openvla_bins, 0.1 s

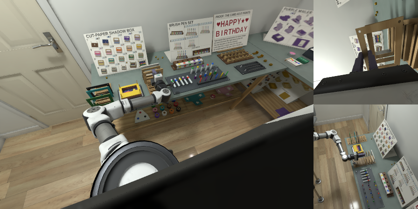R -21 -221 787, -30 -76 58, 2 60 80, 15. Base. Camera 643, 0 -57 -82

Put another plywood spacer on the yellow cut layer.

123 126 118 106 138 126 0 128 128 128
